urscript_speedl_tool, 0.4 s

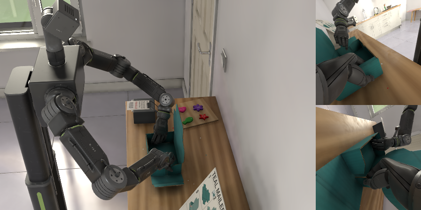R 29 1354 1321, 44 90 5, -11 0 99, 0, tips 11 35 104, 14 44 106, 5 36 56, -8 34 49, -18 33 45. L -48 1375 1531, -34 94 -8, -4 7 100, 3, tips 13 -31 104, 18 -47 105, 3 -47 105, -10 -46 102, -23 -44 91. Base. Camera 1397, -1 60 80, 100 2 0

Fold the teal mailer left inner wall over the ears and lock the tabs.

speedl(in_tool([0.018, 0.007, 0.026, 0.01, -0.04, -0.01]), a=5) # right
rq_move(253) # right
set_thumb([0.000, 0.000, 0.000]) # right
set_index([0.000, 0.000, 0.000]) # right
set_middle([0.000, 0.003, -0.004]) # right
set_ring([0.000, 0.000, 0.000]) # right
set_little([0.000, 0.000, 0.000]) # right
speedl(in_tool([0.001, 0.000, 0.000, 0.00, 0.00, 0.00]), a=5) # left
rq_move(255) # left
set_thumb([0.000, 0.000, 0.000]) # left
set_index([0.000, 0.000, 0.000]) # left
set_middle([0.000, 0.000, 0.000]) # left
set_ring([0.000, 0.000, 0.000]) # left
set_little([0.000, 0.000, 0.000]) # left
set_base([0.000, 0.000, 0.000])
